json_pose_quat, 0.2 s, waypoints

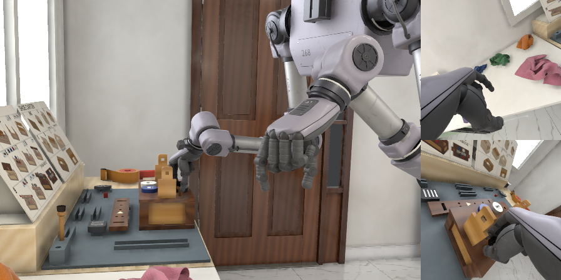R 312 -371 135, -1 -1 -100, 27 -96 1, 13, tips 15 32 124, 22 59 125, 5 62 125, -12 43 56, -28 40 51. L 380 300 294, 0 0 -100, -100 0 0, 38, tips 15 -10 124, 24 -82 125, 5 -44 74, -11 -40 66, -27 -38 59. Base. Camera 770 857 438, -41 -90 -12, -91 41 2
{"right": {"position": [0.312, -0.371, 0.135], "rotation": [0.003, 0.991, 0.134, -0.003], "gripper": 0.013, "thumb": [0.015, 0.032, 0.124], "index": [0.022, 0.059, 0.125], "middle": [0.005, 0.062, 0.125], "ring": [-0.012, 0.043, 0.056], "little": [-0.028, 0.040, 0.051]}, "left": {"position": [0.380, 0.300, 0.294], "rotation": [0.002, -0.706, 0.708, -0.001], "gripper": 0.038, "thumb": [0.015, -0.010, 0.124], "index": [0.024, -0.082, 0.125], "middle": [0.005, -0.044, 0.074], "ring": [-0.011, -0.040, 0.066], "little": [-0.027, -0.038, 0.059]}, "base": [0.000, 0.000, 0.000]}

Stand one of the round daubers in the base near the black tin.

{"right": {"position": [0.311, -0.371, 0.134], "rotation": [0.002, 0.991, 0.134, -0.004], "gripper": 0.015, "thumb": [0.015, 0.031, 0.124], "index": [0.022, 0.060, 0.125], "middle": [0.005, 0.063, 0.125], "little": [-0.027, 0.040, 0.051]}, "left": {"thumb": [0.014, -0.010, 0.124], "ring": [-0.012, -0.040, 0.065]}}
